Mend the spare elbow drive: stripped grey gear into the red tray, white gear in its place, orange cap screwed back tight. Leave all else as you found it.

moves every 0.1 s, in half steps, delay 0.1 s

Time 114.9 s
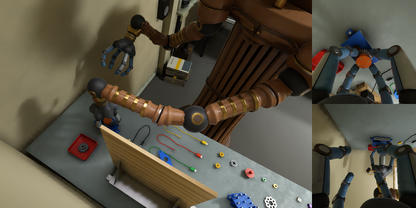C556 R456689434456561435544451425100t500440679i559500679m500560679r441500679e543715534 L452720370501600501526499597049t500535679i534500679m500466679r466500679e552656341

L503498500500406500500
L504498501500406500500e501506510
L506498500499426501500
L504498499499464501500
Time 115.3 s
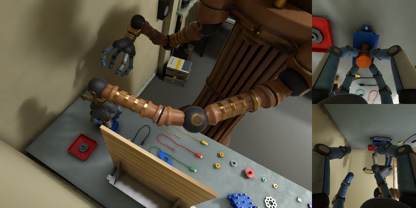C556 R456689434456561435544451425100t500440679i559500679m500560679r441500679e543715534 L452720370500600500457500590049t500535679i534500679m500466679r466500679e552658341

L503498500
L503496500500500500500
hold
Lt500495500i495500500m500505500r506500500
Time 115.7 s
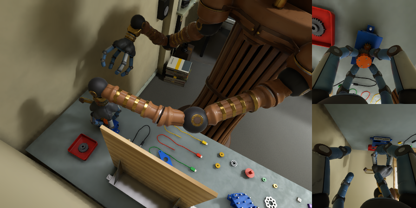C556 R456689434456561435544451425100t500440679i559500679m500560679r441500679e543715534 L452720370500600500449500586049t500535679i534500679m500466679r466500679e552659341

L503498500501504501500
L503498500501510501500t500495500i495500500r506500500
L503498500500514500500t500495500i495500500m500505500r506500499
L503498500500522500500t500495500i495500500m500505500r502500499
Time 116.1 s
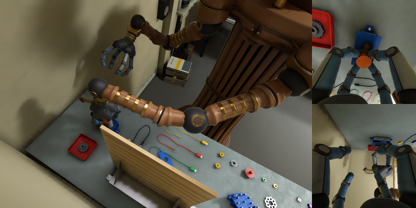C556 R456689434456561435544451425100t500440679i559500679m500560679r441500679e543715534 L452720370500600501453499588040t500529679i530500679m499470679r471501680e553659341

L504498501500540500500t500498499i496500498m501504498r506499498
L504498499500560500500t500494496i489501494m501511494r512499494e494480500
L504500499500578500500t500490494i483501491m501517491r519499491
L503498500500590500500t500489494i482500491m500518491r519500490
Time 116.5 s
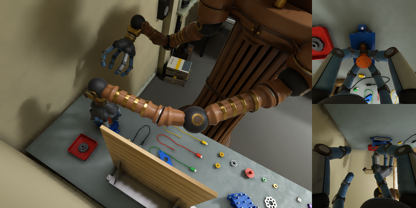C556 R456689434456561435544451425100t500440679i559500679m500560679r441500679e543715534 L452720370500600500496500600036t500528678i528500679m500472678r473500679e552656340

L503496500500594500500m500517492e497488506
L503496500501594501500
L503496500501594501500r518499491e494486503
L503496500500594500500
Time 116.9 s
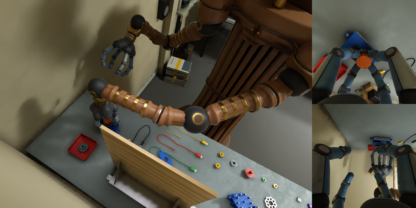C556 R456689434456561435544451425100t500440679i559500679m500560679r441500679e543715534 L452720370500600501556500583036t500527678i528500678m500472678r473501679e552655339

L503496500500594500500
L503496500500594500500
L503496500500594500500e492484509
L504496501500594500500
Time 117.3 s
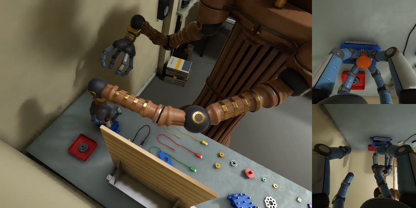C556 R456689434456561435544451425100t500440679i559500679m500560679r441500679e543715534 L452720370500600500599500515036t500527678i528500678m500472678r473500679e552652339

L504496501500596500500
L504496501501596499500
L504496501500594500500e493488510
L504496501500594500500
